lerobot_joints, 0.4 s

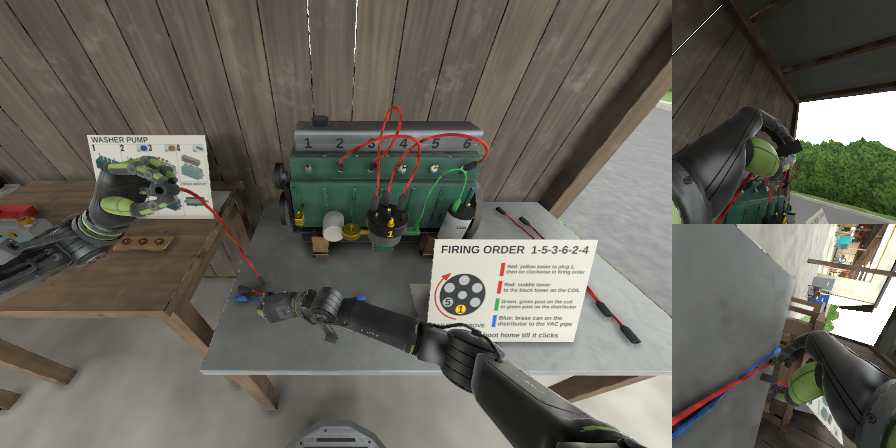R joints 40 8 -74 84 -139 29 105, 457 178 69, 76 36 -54, -49 86 -11, 34, tips 15 22 125, 24 71 125, 6 71 126, -10 40 66, -22 39 59. L joints 75 81 -87 99 38 71 99, 403 269 487, -13 -99 5, -51 3 -86, 14, tips 15 -32 124, 24 -60 126, 6 -61 125, -10 -43 56, -22 -42 51. Torso joints 400. Base. Head 0 41. Camera 106 3 677, 75 0 -66, 0 -100 0
{"right_j1.pos": 40.1, "right_j2.pos": 8.5, "right_j3.pos": -74.3, "right_j4.pos": 84.0, "right_j5.pos": -138.7, "right_j6.pos": 29.2, "right_j7.pos": 105.1, "right_grip.pos": 36, "right_thumb_x.pos": 14.9, "right_thumb_y.pos": 22.0, "right_thumb_z.pos": 124.9, "right_index_x.pos": 23.7, "right_index_y.pos": 71.4, "right_index_z.pos": 125.2, "right_middle_x.pos": 5.9, "right_middle_y.pos": 71.4, "right_middle_z.pos": 125.8, "right_ring_x.pos": -9.8, "right_ring_y.pos": 40.1, "right_ring_z.pos": 65.8, "right_little_x.pos": -21.6, "right_little_y.pos": 39.0, "right_little_z.pos": 59.2, "left_j1.pos": 74.7, "left_j2.pos": 81.0, "left_j3.pos": -86.7, "left_j4.pos": 98.5, "left_j5.pos": 37.5, "left_j6.pos": 71.1, "left_j7.pos": 98.9, "left_grip.pos": 14, "left_thumb_x.pos": 15.4, "left_thumb_y.pos": -31.7, "left_thumb_z.pos": 124.0, "left_index_x.pos": 23.7, "left_index_y.pos": -60.1, "left_index_z.pos": 125.7, "left_middle_x.pos": 6.1, "left_middle_y.pos": -61.2, "left_middle_z.pos": 125.1, "left_ring_x.pos": -10.0, "left_ring_y.pos": -42.7, "left_ring_z.pos": 55.7, "left_little_x.pos": -21.9, "left_little_y.pos": -41.9, "left_little_z.pos": 50.9, "t1.pos": 400.1, "forward.pos": 0.0, "left.pos": 0.0, "turn_left.pos": 0.0, "pan.pos": 0.0, "tilt.pos": 41.3}

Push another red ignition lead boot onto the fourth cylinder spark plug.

{"right_j1.pos": 40.1, "right_j2.pos": 8.5, "right_j3.pos": -74.3, "right_j4.pos": 83.9, "right_j5.pos": -138.6, "right_j6.pos": 29.1, "right_j7.pos": 105.1, "right_grip.pos": 36, "right_thumb_x.pos": 15.0, "right_thumb_y.pos": 22.5, "right_thumb_z.pos": 124.5, "right_index_x.pos": 23.7, "right_index_y.pos": 71.6, "right_index_z.pos": 125.5, "right_middle_x.pos": 5.9, "right_middle_y.pos": 71.4, "right_middle_z.pos": 125.8, "right_ring_x.pos": -9.8, "right_ring_y.pos": 40.1, "right_ring_z.pos": 65.6, "right_little_x.pos": -21.3, "right_little_y.pos": 38.4, "right_little_z.pos": 58.9, "left_j1.pos": 74.7, "left_j2.pos": 81.0, "left_j3.pos": -86.6, "left_j4.pos": 98.6, "left_j5.pos": 37.5, "left_j6.pos": 71.1, "left_j7.pos": 98.9, "left_grip.pos": 0, "left_thumb_x.pos": 17.4, "left_thumb_y.pos": -50.7, "left_thumb_z.pos": 118.0, "left_index_x.pos": 21.7, "left_index_y.pos": -48.2, "left_index_z.pos": 121.6, "left_middle_x.pos": 5.5, "left_middle_y.pos": -52.7, "left_middle_z.pos": 121.9, "left_ring_x.pos": -10.5, "left_ring_y.pos": -42.1, "left_ring_z.pos": 55.8, "left_little_x.pos": -21.3, "left_little_y.pos": -41.5, "left_little_z.pos": 51.3, "t1.pos": 400.1, "forward.pos": 0.1, "left.pos": -0.2, "turn_left.pos": 0.0, "pan.pos": 0.0, "tilt.pos": 41.3}
